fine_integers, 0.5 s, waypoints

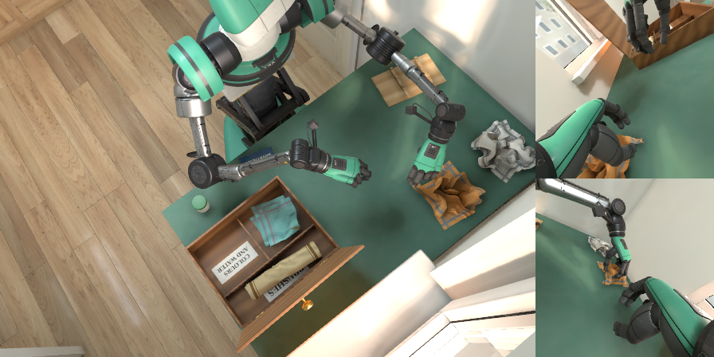R 557 -5 937, 20 18 -96, 67 69 27, 33, tips 15 23 125, 24 71 126, 6 71 125, -10 40 66, -21 39 60. L 652 164 873, 7 -14 -99, -46 87 -16, 33, tips 15 -23 124, 23 -71 125, 6 -71 125, -10 -40 66, -22 -40 59. Base. Camera 863 -357 2203, -34 11 -93, 58 80 -12
55747,-520,93662,11345,27798,3704,3305,1458,2324,12454,2397,7119,12562,648,7139,12516,-991,4013,6599,-2115,3933,5979,65247,16360,87273,-7395,30063,-2388,3339,1513,-2272,12422,2348,-7100,12518,618,-7122,12547,-967,-3987,6558,-2168,-3959,5897,0,0,0

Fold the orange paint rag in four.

55731,-505,93669,11448,27737,3718,3320,1470,2304,12456,2392,7033,12558,645,7145,12513,-996,4005,6600,-2160,3934,5934,67282,15765,82742,-6080,30558,-1435,3351,1525,-2247,12424,2342,-6967,12513,612,-7036,12541,-974,-3989,6568,-2125,-3963,5852,-27,-5,0
